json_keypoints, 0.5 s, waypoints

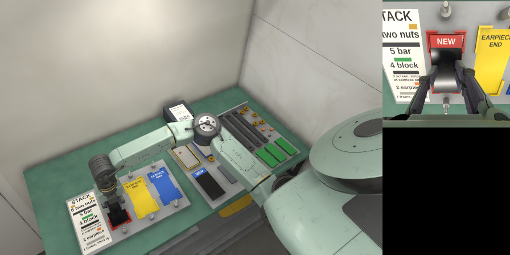R 618 424 40, 1 0 -100, -4 -100 0, 40. Base. Camera 62 479 1021, 56 -39 -73, -53 -84 4
{"arm": {"points": [616.9, 423.1, 160.2, 618.9, 453.3, 40.4, 616.4, 393.8, 40.1]}, "base": [0.0, 0.0, 0.000]}

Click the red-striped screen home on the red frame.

{"arm": {"points": [615.2, 403.0, 206.1, 616.6, 434.9, 86.3, 614.5, 372.6, 85.9]}}
